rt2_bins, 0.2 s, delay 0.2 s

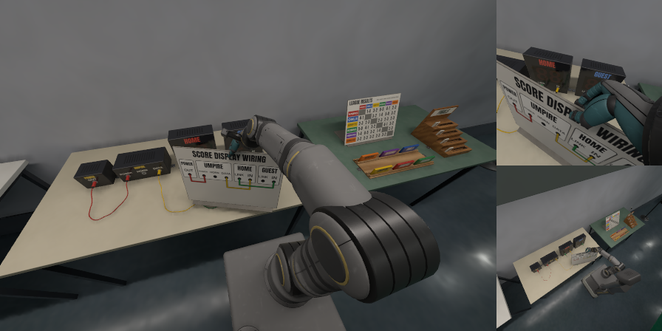R 448 101 326, 0 52 -86, 95 -28 -16, 0, tips 13 32 104, 17 43 104, 3 42 105. Base. Head -14 49. Camera 15 140 758, 64 -16 -76, -24 -97 0

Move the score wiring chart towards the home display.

0 130 150 122 129 128 144 255 128 128 128 128 128 128 128 128 128 128 128 128 128 128
